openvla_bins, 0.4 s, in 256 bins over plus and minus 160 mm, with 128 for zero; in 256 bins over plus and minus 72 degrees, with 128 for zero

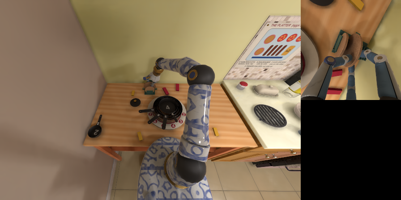R 8 -144 876, -25 37 90, 8 -92 40, 24, tips 0 -4 143, 23 16 147, -23 16 147. Base. Head 0 52. Camera 706, 0 -62 -78

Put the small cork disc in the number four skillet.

128 128 128 128 128 128 45 128 136 123 128 120 126 129 120 127 128 128 128 128 128
